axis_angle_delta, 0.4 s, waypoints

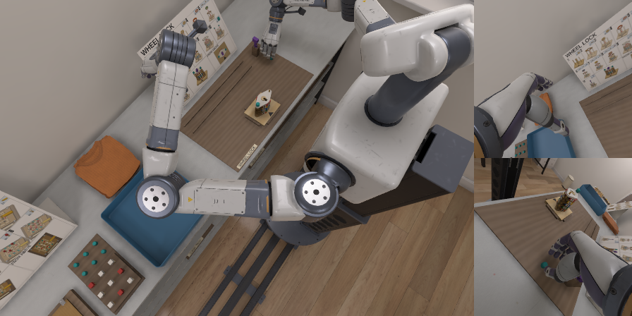R 530 -388 894, -1 1 -100, -32 95 1, 27, tips 15 26 124, 21 68 126, 4 68 125, -12 68 122, -27 70 109. L 587 144 1242, 0 0 -100, -100 0 0, 96, tips 15 12 123, 21 -106 124, 4 -106 125, -13 -107 122, -28 -104 102. Base. Camera 126 401 1880, 22 -25 -94, -81 -59 -3

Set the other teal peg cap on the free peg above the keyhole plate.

right position: 0.2 -0.3 -3.2; rotation: -0.53 -0.73 0.44 1.2; thumb: 0.0 0.0 0.1; index: 0.0 0.0 0.0; middle: 0.0 0.0 0.0; ring: 0.0 0.0 0.0; little: 0.0 0.0 0.0
left position: -0.1 0.0 0.0
base: 0.0 0.0 0.0
